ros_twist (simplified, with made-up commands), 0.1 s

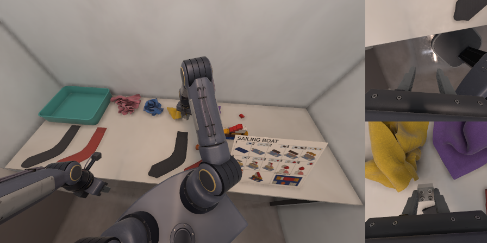R 495 -356 73, 0 0 -100, -81 -58 0, 31. L 293 198 201, 0 0 -100, -80 -60 0, 44. Base. Head -33 55. Camera 34 -39 812, 49 -31 -82, -54 -84 0

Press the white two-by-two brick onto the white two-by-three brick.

right_twist: {linear: {x: -0.156, y: -0.131, z: 0.102}, angular: {x: -0.02, y: 0.00, z: -0.70}}
right_gripper: {position: 0.000}
left_twist: {linear: {x: 0.000, y: 0.000, z: 0.000}, angular: {x: 0.00, y: 0.00, z: 0.00}}
left_gripper: {position: 0.044}
cmd_vel: {linear: {x: 0.000, y: 0.000}, angular: {z: 0.00}}
head: {pan: 0.00, tilt: 0.00}
